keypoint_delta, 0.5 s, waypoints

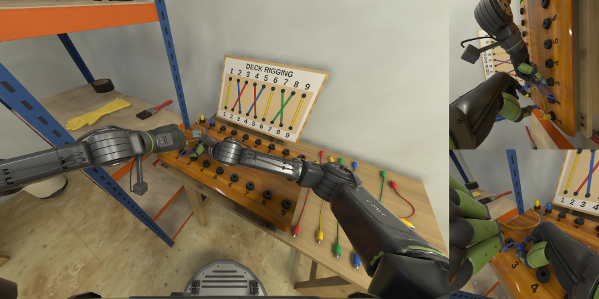R -124 440 410, -69 72 8, 7 -4 100, 1, tips 19 36 123, 16 59 125, 7 44 63, -10 42 57, -22 41 52. L -171 359 374, -24 68 69, -94 1 -33, 15, tips 15 -26 124, 15 -68 126, 6 -43 74, -10 -40 66, -21 -39 59. Base. Head 0 46. Camera 526, 0 72 70, 100 0 0

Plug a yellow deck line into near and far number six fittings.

R499513514505502469498503460t501533483i507465480m500500499r499500500l501499500 L500500500504500502495500499t500500500i500500500m500500500r500500500l500500500 B500500500
